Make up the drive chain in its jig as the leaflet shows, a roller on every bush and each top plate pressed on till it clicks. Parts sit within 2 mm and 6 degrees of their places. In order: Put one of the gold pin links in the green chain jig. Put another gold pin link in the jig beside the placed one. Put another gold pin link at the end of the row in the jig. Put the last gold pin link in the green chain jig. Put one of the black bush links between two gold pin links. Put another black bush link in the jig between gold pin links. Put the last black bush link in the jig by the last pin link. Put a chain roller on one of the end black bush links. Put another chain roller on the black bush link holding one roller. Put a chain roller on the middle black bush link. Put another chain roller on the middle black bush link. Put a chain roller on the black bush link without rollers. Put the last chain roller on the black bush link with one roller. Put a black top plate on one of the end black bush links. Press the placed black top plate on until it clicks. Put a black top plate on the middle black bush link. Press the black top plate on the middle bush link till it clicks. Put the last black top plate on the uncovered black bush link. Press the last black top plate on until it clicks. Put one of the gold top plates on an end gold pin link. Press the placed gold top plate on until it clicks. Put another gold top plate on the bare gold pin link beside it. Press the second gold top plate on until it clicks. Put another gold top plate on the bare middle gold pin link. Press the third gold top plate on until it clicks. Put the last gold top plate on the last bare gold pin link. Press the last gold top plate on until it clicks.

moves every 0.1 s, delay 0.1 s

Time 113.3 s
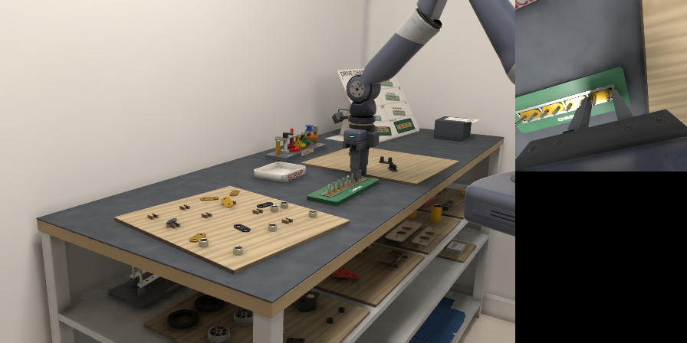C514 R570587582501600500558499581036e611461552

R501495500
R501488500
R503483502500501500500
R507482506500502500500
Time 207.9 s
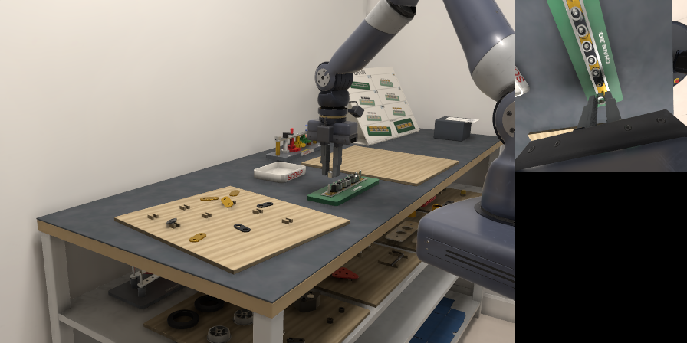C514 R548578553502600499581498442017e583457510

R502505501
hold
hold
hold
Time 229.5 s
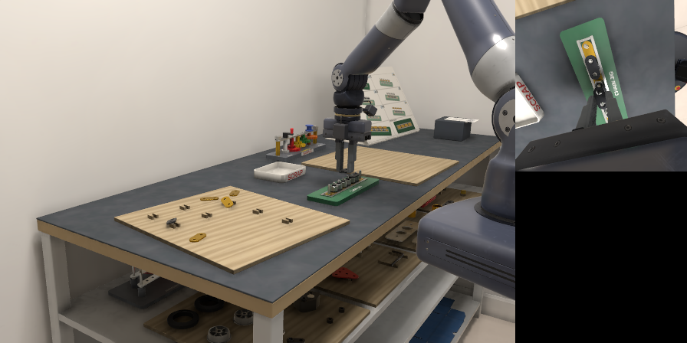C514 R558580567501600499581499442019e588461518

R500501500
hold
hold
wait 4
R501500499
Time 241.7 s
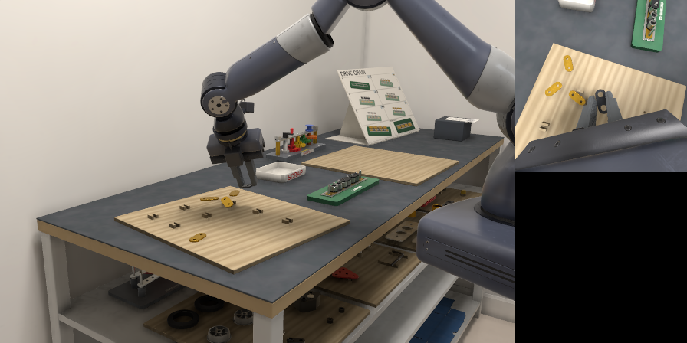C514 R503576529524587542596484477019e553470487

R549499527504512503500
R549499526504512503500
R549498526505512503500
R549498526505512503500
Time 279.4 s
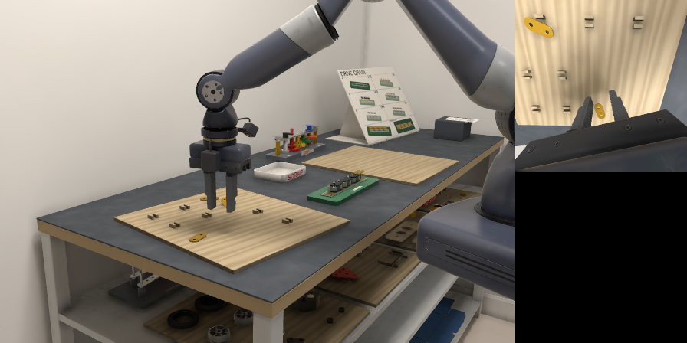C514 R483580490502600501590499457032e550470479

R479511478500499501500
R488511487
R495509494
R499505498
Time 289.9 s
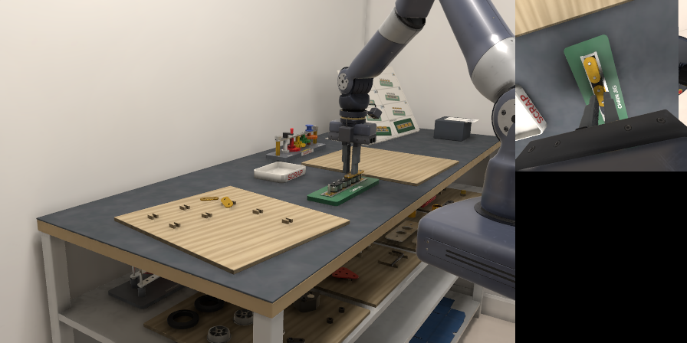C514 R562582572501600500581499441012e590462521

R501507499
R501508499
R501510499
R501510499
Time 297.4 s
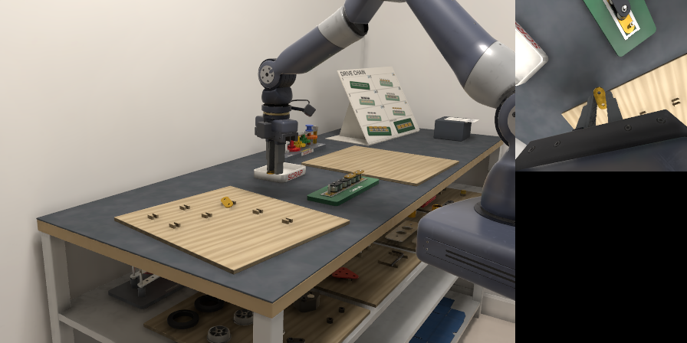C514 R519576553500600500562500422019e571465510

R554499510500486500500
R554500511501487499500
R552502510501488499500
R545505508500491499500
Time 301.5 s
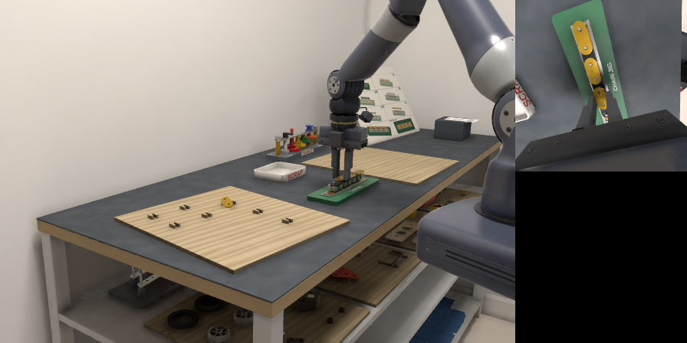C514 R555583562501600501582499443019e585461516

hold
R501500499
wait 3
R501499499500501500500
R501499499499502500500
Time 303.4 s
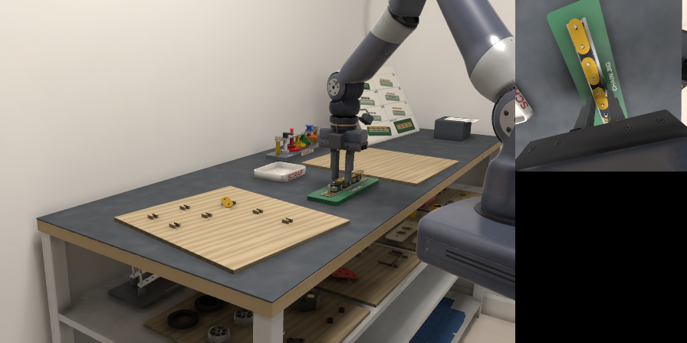C514 R555584561501600500581499441024e585461516

hold
R500496500
R500493500
R501494500
R501496499
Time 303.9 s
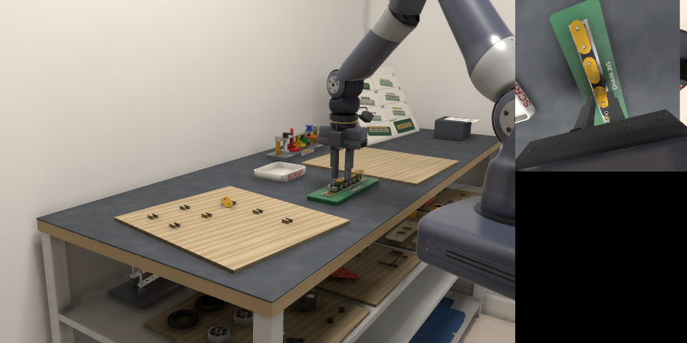C514 R555582562501600500581499441024e585460516

hold
hold
R501500500500500500488
hold
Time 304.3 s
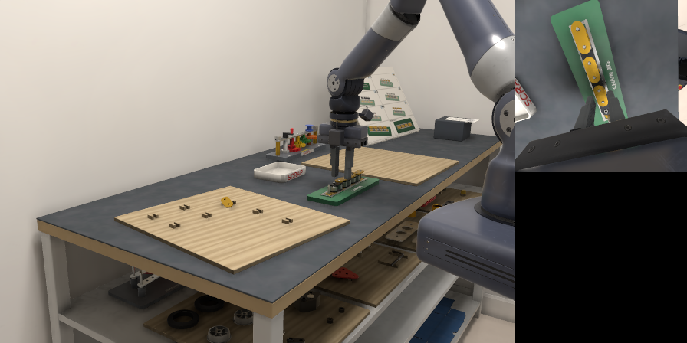C514 R555582562501600500581499441019e586460515

hold
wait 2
R501502499
R501505499
R500507499
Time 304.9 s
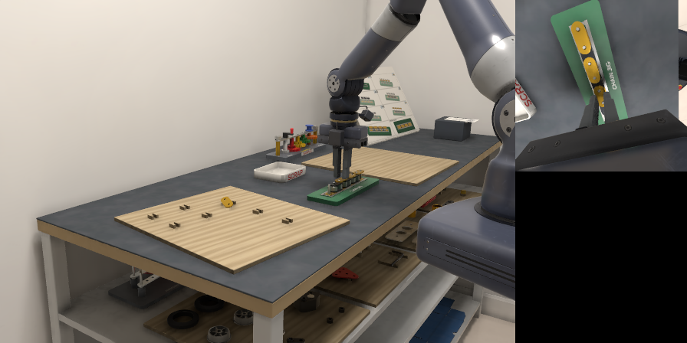C514 R555582562501600500581499441012e586460516

R500507500
R500509500
R501511500
R501511500
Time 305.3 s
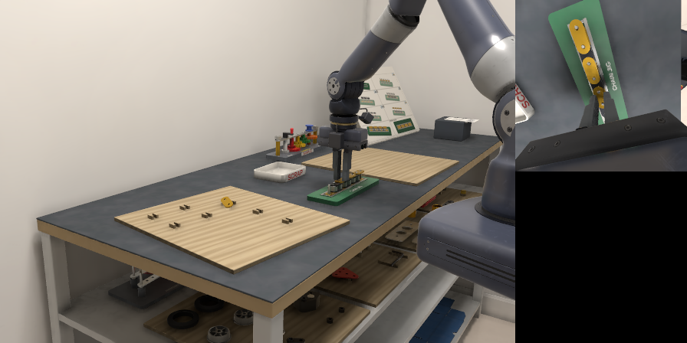C514 R555583562501600500581499441012e585461516

hold
R501511499500500500500
hold
R501510499
R501504499
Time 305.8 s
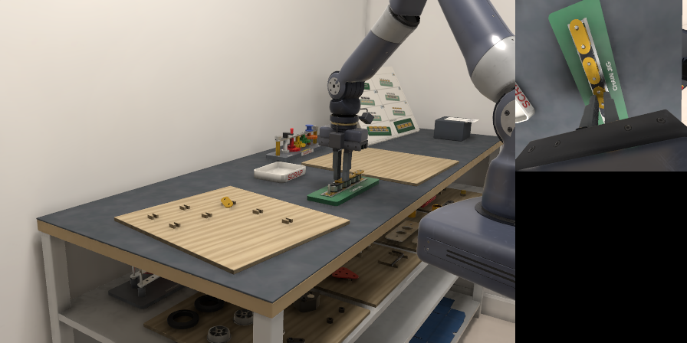C514 R555583562501600500581500442012e585461516

R501498499
R501491499
R499484499
R491486496500499500500
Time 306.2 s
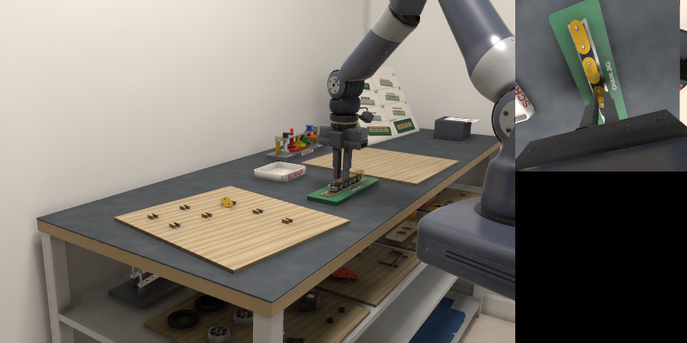C514 R555581561501600500581499441012e586459514

R481491493500497499500
R470495487499492497500
R463498484499488495500
R467499486499488494500
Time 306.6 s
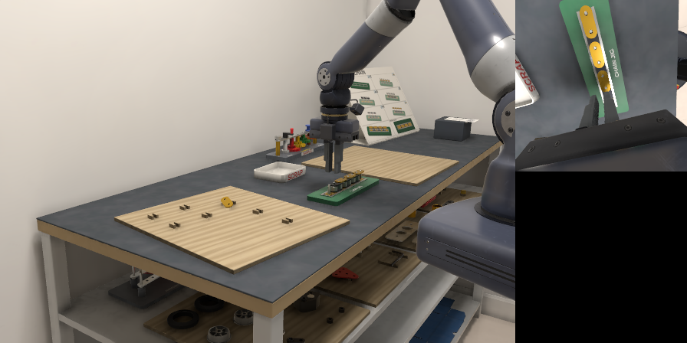C514 R547578558503600500584497446012e582459512

R477500490500490495500
R481500492500491497500
R482500492500491497513
R481499492500491496500
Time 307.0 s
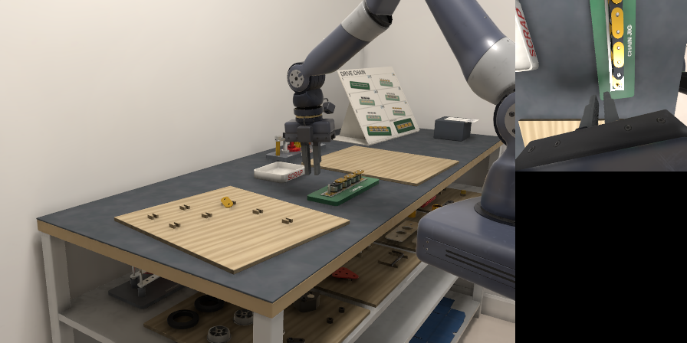C514 R534578552512599501592490463012e572463509

R482499492500491496500
R482500492500491496500
R482499493500491496500
R481499493500491496500
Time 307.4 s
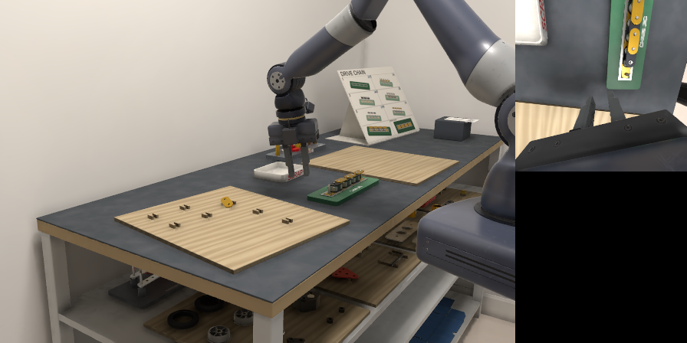C514 R527577549517599503595484474025e568466507

R482499492501491497500
R482500492501491497500
R481499493501491496500
R482499493501492496500
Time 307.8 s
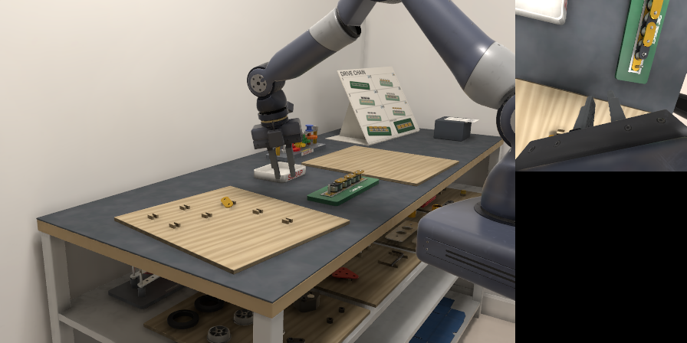C514 R517577546523597507597478489025e560471504

R482499493501491497500
R482499493501491497500
R482499493502491496500
R481499493502491496500
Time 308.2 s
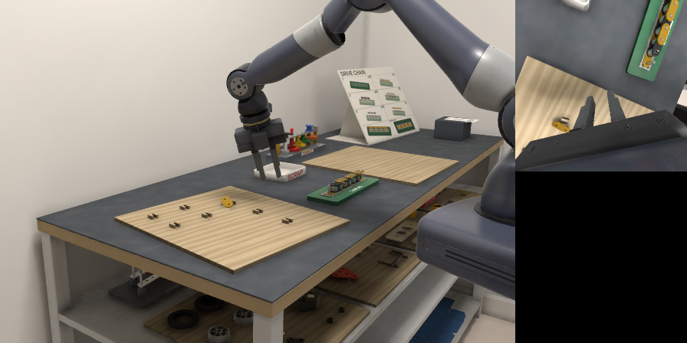C514 R510577543526596511596473500025e556474502

R481499493502491497500
R482499493502491497500
R482499492501491497500
R481500493502491497500
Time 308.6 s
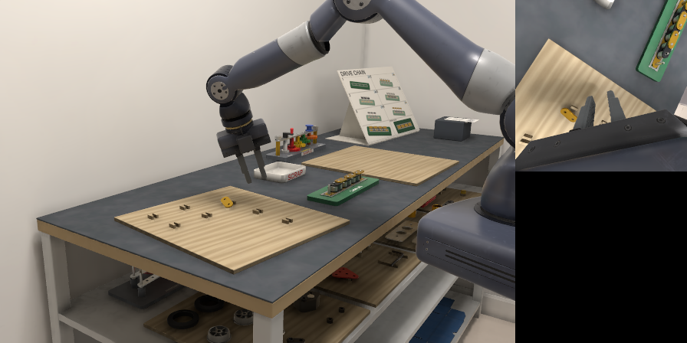C514 R501577539530594518594468512025e550479498

R481500493502491497500
R482500494502491497500
R481500493503491497500
R476503491503491497500
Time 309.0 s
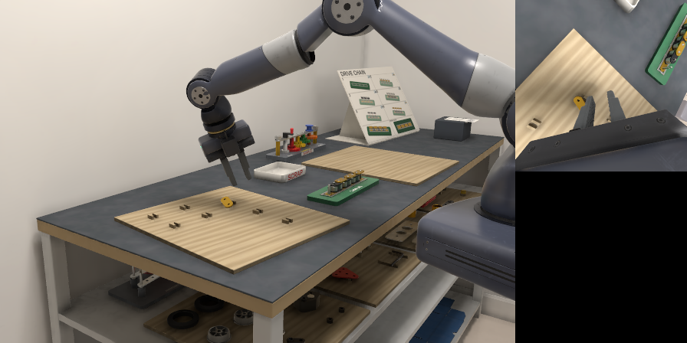C514 R493577536531592525590463524025e545485495

R472507490502492497500
R480509493
R491509496501498500500
hold
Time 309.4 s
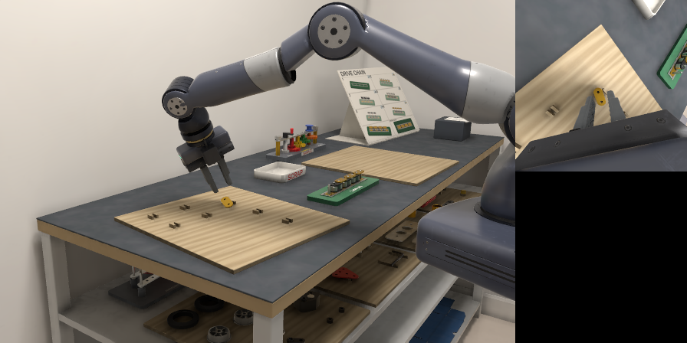C514 R482581532532589531585458532025e538496491

R500501499
hold
hold
hold
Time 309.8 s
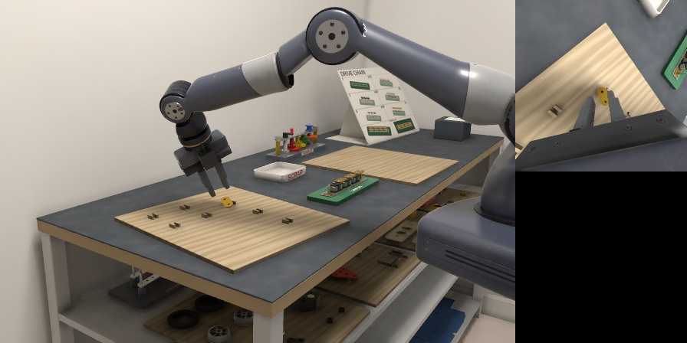C514 R481582532531589532585458532025e538497491

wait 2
R504503502500501500500
R506508503
R507512504500501499500
R507512504
R506509504500501500500
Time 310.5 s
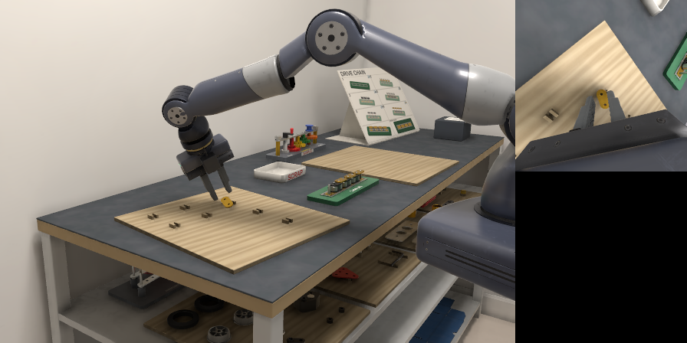C514 R483585533532589532585458531025e537498492

R504505503
hold
hold
R502501500500500500475
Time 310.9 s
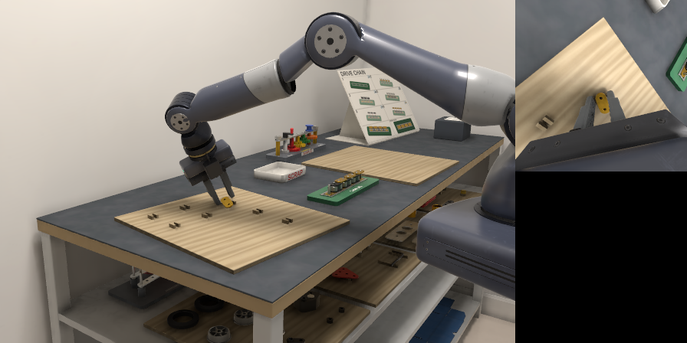C514 R484587534533589531585458531025e537499493

hold
hold
hold
hold
hold
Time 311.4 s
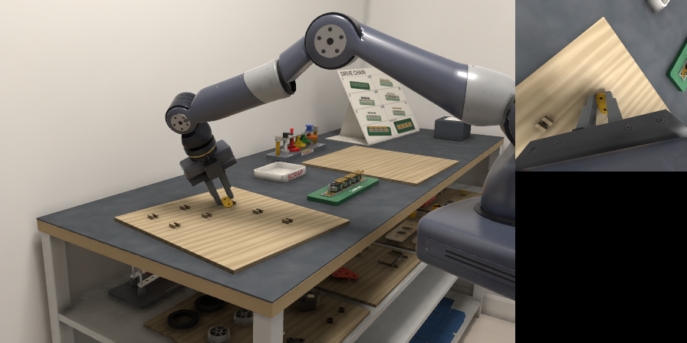C514 R484588534533589531585458531019e537499493

R501493500
R502485501
R508476502500502501500
R516473503499504502500
R527478506497509503500
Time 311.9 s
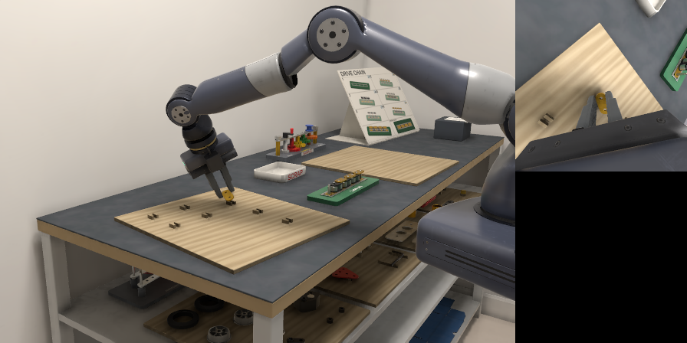C514 R485582535533589531586458530019e539494493

R535488507496514505500
R538494508496517506500
R537497508496518507500
R537499509496518507500
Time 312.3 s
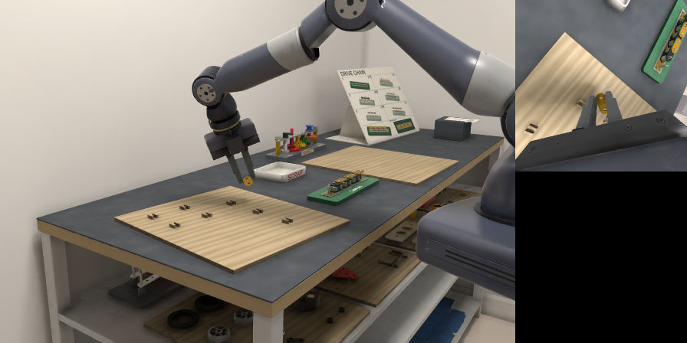C514 R500576539531593519594467512019e551478499

R537499509497517508500
R536499508498517508500
R537499508498517508500
R536499509498517507500
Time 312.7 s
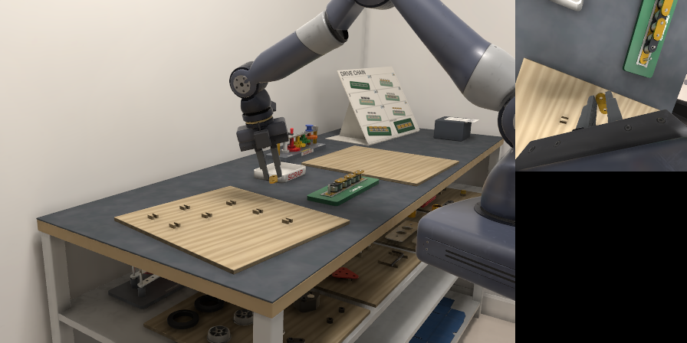C514 R514576543524597508597477491019e559471502

R536499510499518508500
R537499510500518508500
R537499510500517508500
R536500510500516508500
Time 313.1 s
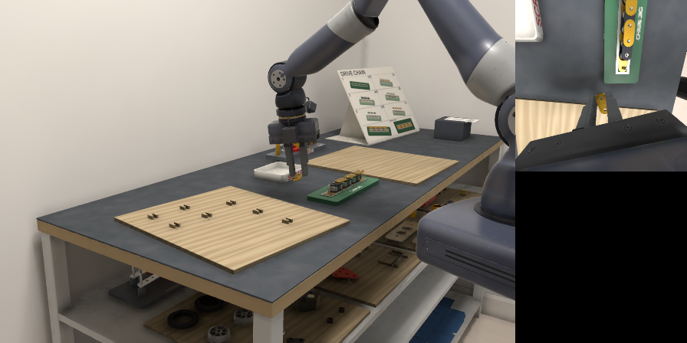C514 R531576548512599501592489463019e574461507

R536502510501516507500
R534505510501513505500
R531508509501509504500
R520510505
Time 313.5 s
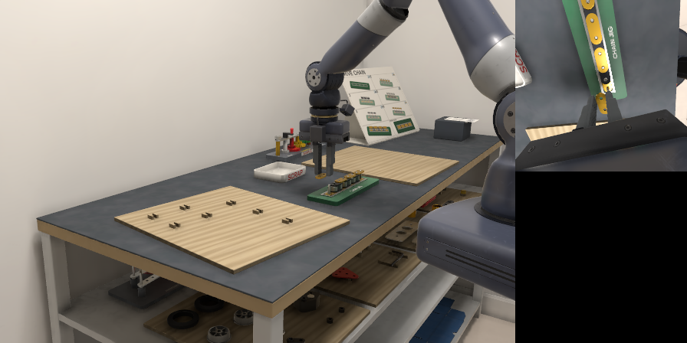C514 R544578552503600500583498445019e581458509

R508509502
R502505500500500500500
hold
hold
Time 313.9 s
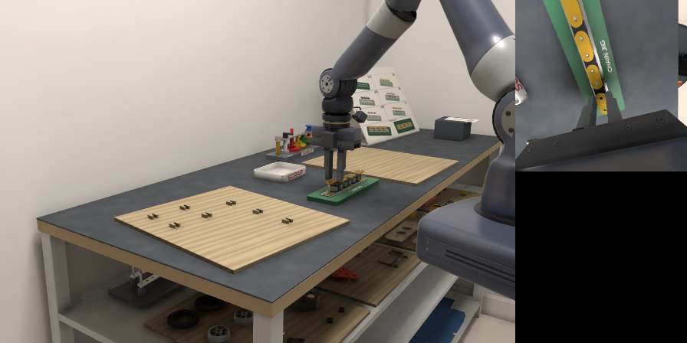C514 R549582554501600500581499442019e583459512

hold
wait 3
R501501500501500500500
R501502501
R501503500501500500500
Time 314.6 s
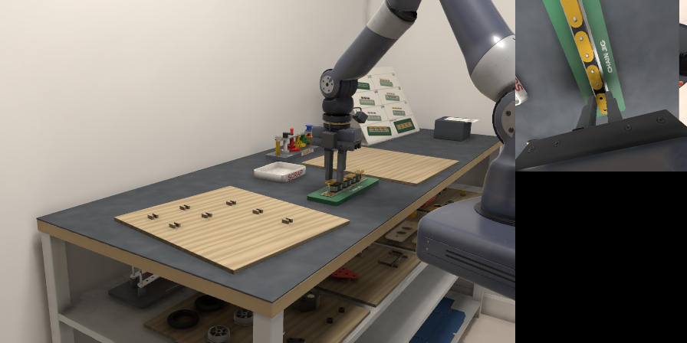C514 R549582554501600501581500442019e583459511

R500503499
R500502498
R501501499
R501501500
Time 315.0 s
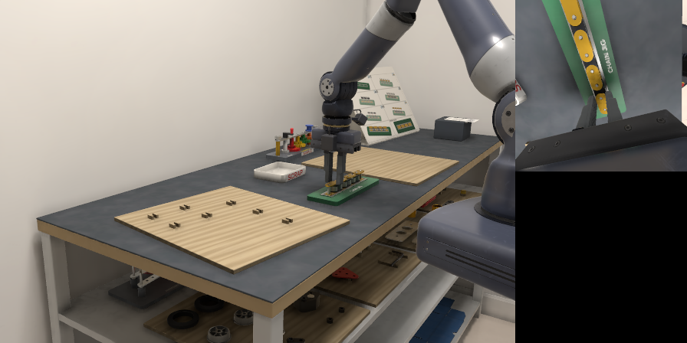C514 R549583554501600502581500442019e582459512

R501501500
R501501500
hold
hold
R501499500
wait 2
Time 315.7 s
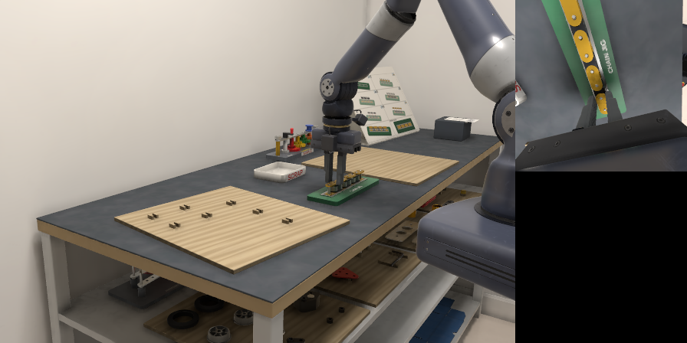C514 R549583554501600501581500442019e582459512

hold
R500500499500500500510
R500500499500500500505
hold
R501499500
R501498499
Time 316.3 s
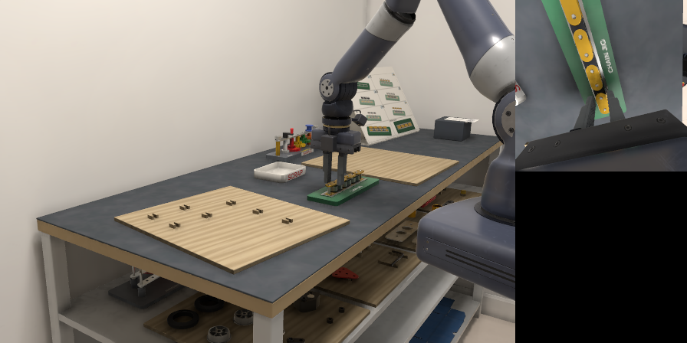C514 R549583554501600501581500442024e582459512

R499496497
R497495495
R496496494
R497497494
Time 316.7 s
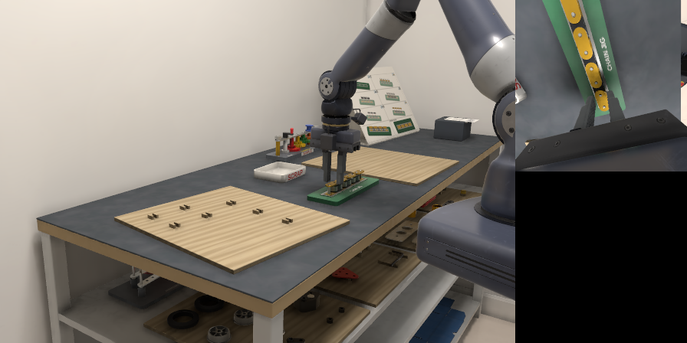C514 R548582553501600501581500442024e582458510

hold
R500499499
R500500500500501500489
hold
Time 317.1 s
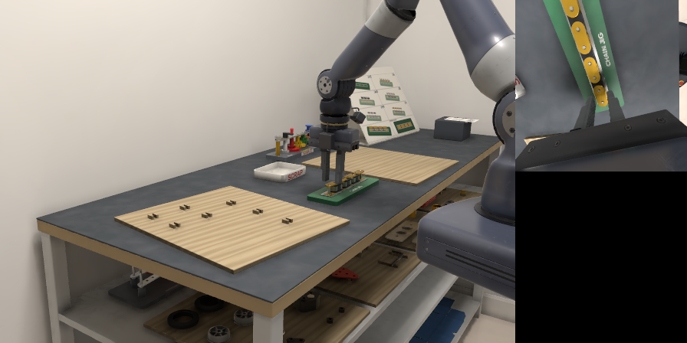C514 R547582551501600501581500442023e582458510

hold
hold
hold
R501501500
R501504500
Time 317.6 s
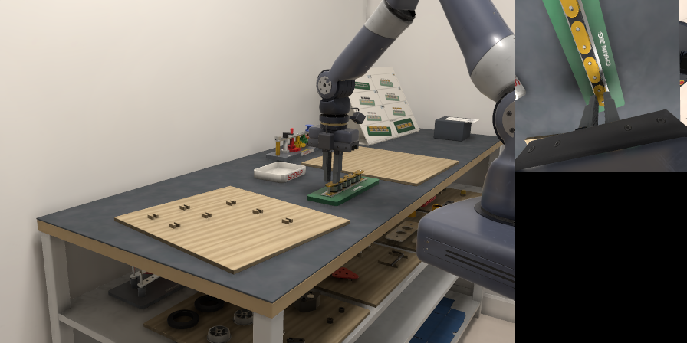C514 R547582551501600501581500441013e582458510

R501506500
R501507499
R501509499
R501511499
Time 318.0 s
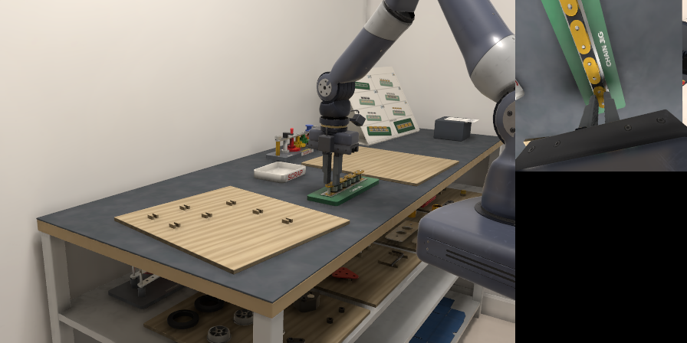C514 R547583552501600502581500441013e581459511

hold
hold
R501504499
R501498499
R501491499
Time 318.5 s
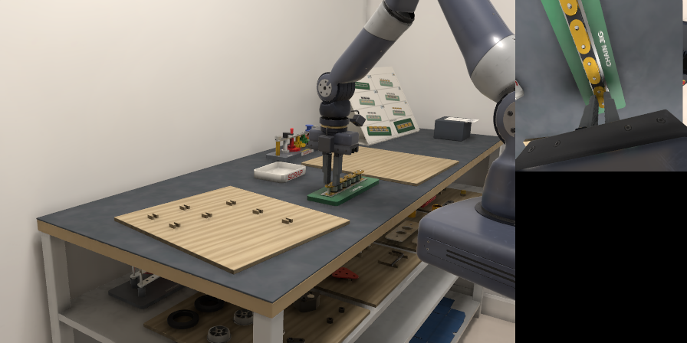C514 R547583552501600501581500441013e581459511

R501483500
R502471500
R504460501500500501540
R510456504499500501540
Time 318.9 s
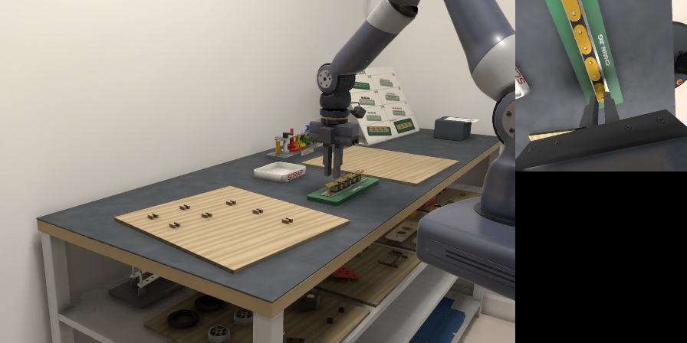C514 R547576552501600501581500441013e584456507

R516457508499500500540
R521468511499500500540
R522481512499500500540
R518491510500500500540
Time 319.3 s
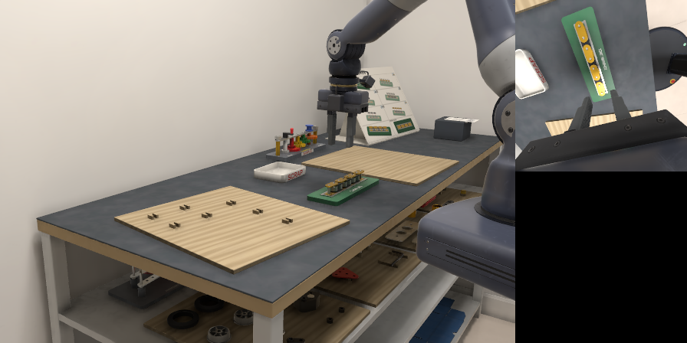C514 R553559555500600500581500441041e593449501

R512497506500500500540
R506499503500500500540
R502500501500500500532
hold
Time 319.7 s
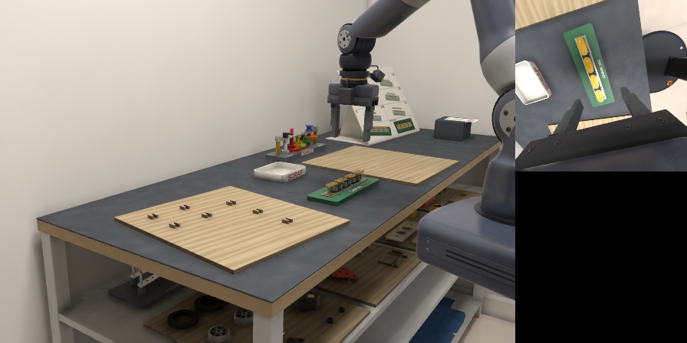C514 R559557558500600500581500441077e596448502

hold
hold
hold
hold
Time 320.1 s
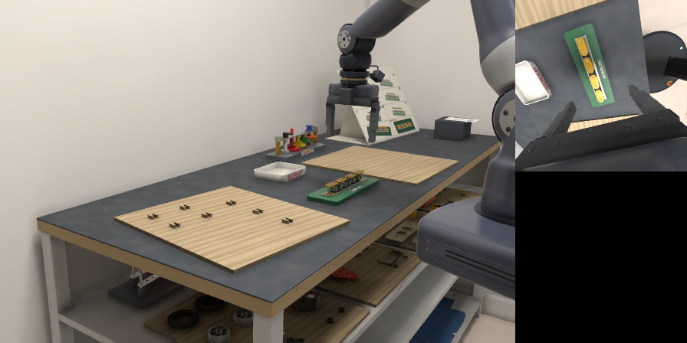C514 R559557558500600500581500441100e596448502

hold
hold
hold
hold
